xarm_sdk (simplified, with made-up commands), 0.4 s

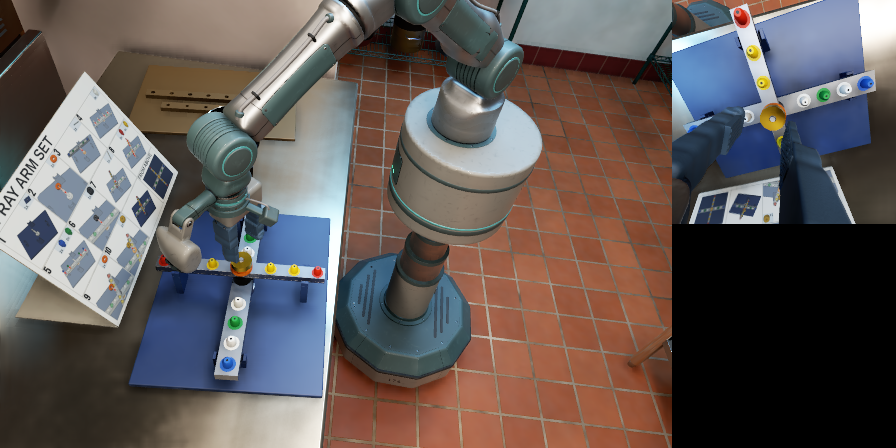R 456 513 1051, 0 0 -100, 43 90 0, 49. Base. Camera 262 1022 1777, 3 -65 -76, -98 -15 10
arm.set_servo_cartesian([456.5, 513.2, 1050.6, 180.0, 0.1, 154.2])
arm.set_gripper_position(460)
base.move(0.0, 0.0, 0.0)

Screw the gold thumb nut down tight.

arm.set_servo_cartesian([423.0, 473.4, 1115.4, 180.1, 0.0, 154.2])
arm.set_gripper_position(661)
